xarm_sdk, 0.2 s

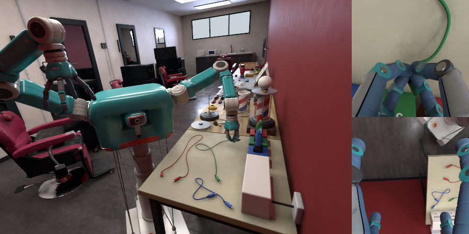R 365 -205 439, 0 0 -100, 0 100 0, 126, tips 0 -73 123, 72 0 123, 0 72 123, -72 0 123. L 255 503 52, 1 4 -100, -96 -29 -2, 8, tips 0 10 121, 5 0 120, 0 -12 124, -8 0 123. Base. Camera 1017 -28 574, -90 25 -37, 30 95 -9
right.set_servo_cartesian([364.9, -205.0, 438.7, -179.9, -0.2, -179.9])
right.set_gripper_position(850)
right.move_thumb(0.0, -72.6, 123.2)
right.move_index(72.4, 0.0, 123.3)
right.move_middle(0.0, 72.4, 123.3)
right.move_ring(-72.4, 0.0, 123.3)
left.set_servo_cartesian([254.6, 502.5, 51.9, -178.6, 1.9, -73.0])
left.set_gripper_position(52)
left.move_thumb(0.0, 9.5, 121.4)
left.move_index(4.8, 0.0, 119.8)
left.move_middle(0.0, -11.5, 123.8)
left.move_ring(-7.8, 0.0, 123.0)
base.move(0.0, 0.0, 0.0)

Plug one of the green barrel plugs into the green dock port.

right.set_servo_cartesian([364.8, -205.0, 438.6, -179.9, -0.2, -179.9])
left.set_servo_cartesian([252.5, 512.9, 45.0, -178.2, 2.4, -87.3])
left.set_gripper_position(0)
left.move_thumb(0.0, 8.4, 120.9)
left.move_index(4.0, 0.0, 118.7)
left.move_middle(0.0, -0.9, 118.5)
left.move_ring(-0.3, 0.0, 118.7)
base.move(0.2, 0.0, 0.0)
